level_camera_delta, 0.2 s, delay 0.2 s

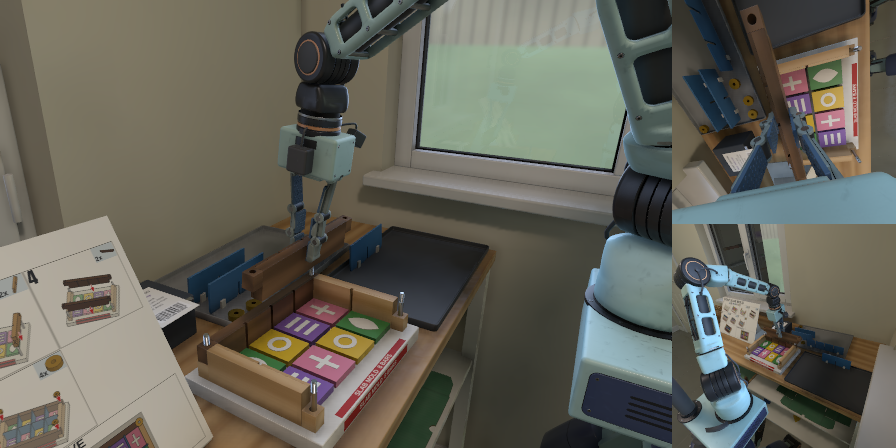R -42 289 685, -11 99 5, 86 12 -50, 20. Base. Camera 1237, 1 35 94, 100 -2 0

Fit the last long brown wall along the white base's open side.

R565492414495501491492 B500500500
